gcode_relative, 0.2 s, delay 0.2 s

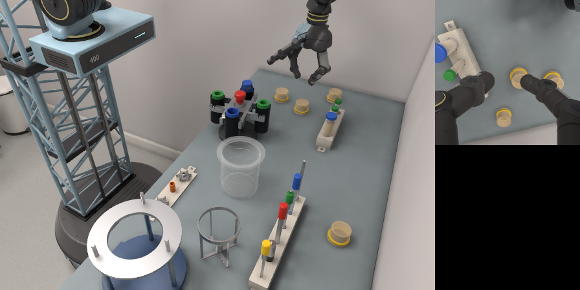R 715 314 204, -3 0 -100, -96 29 2, 33, tips 0 -29 176, 30 124 158, 0 27 178, -30 123 158. Base. Camera 977 -676 746, -39 65 -65, 86 51 0

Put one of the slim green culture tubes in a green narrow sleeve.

G91 G1 X37.9 Y17.2 Z-10.7 A0.0 B0.4 C0.2 S33.0
